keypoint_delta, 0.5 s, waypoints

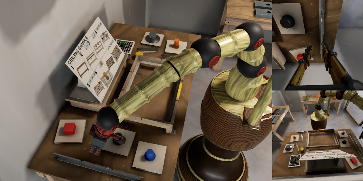R -196 966 530, -30 94 13, -27 4 -96, 30. Base. Camera 1978, -2 75 66, 100 2 0

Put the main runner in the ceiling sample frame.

R494629488495501493493497494 B500500500
